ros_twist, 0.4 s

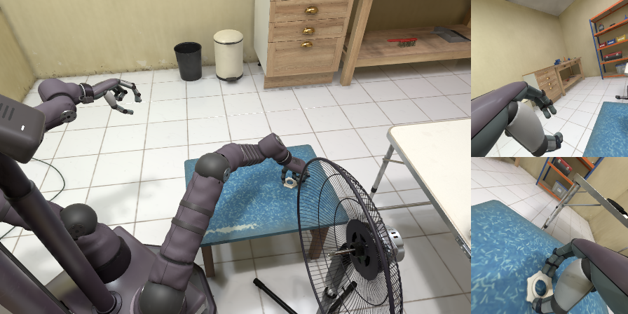R 773 -193 418, 1 0 -100, 66 -75 0, 44, tips 15 3 141, 24 61 140, 6 63 141, -9 34 63, -22 33 56. L 428 301 793, 50 -30 -81, -87 -18 -47, 34, tips 15 -17 139, 24 -66 140, 6 -66 141, -9 -32 70, -22 -32 62. Camera -80 -558 1406, 57 45 -69, 61 -79 -2

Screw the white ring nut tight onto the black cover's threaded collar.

right_twist: {linear: {x: -0.001, y: -0.002, z: 0.022}, angular: {x: 0.00, y: 0.00, z: 0.00}}
right_gripper: {position: 0.061}
right_thumb: {thumb_x: -0.002, thumb_y: -0.013, thumb_z: 0.000}
right_index: {index_x: 0.001, index_y: 0.041, index_z: 0.000}
right_middle: {middle_x: 0.000, middle_y: 0.039, middle_z: 0.001}
right_ring: {ring_x: 0.000, ring_y: -0.003, ring_z: 0.013}
right_little: {little_x: 0.000, little_y: -0.002, little_z: 0.012}
left_twist: {linear: {x: 0.000, y: 0.000, z: 0.000}, angular: {x: 0.00, y: 0.00, z: 0.00}}
left_gripper: {position: 0.034}
left_thumb: {thumb_x: 0.000, thumb_y: 0.000, thumb_z: 0.000}
left_index: {index_x: 0.000, index_y: 0.000, index_z: 0.000}
left_middle: {middle_x: 0.000, middle_y: 0.000, middle_z: 0.000}
left_ring: {ring_x: 0.000, ring_y: 0.000, ring_z: 0.000}
left_little: {little_x: 0.000, little_y: 0.000, little_z: 0.000}
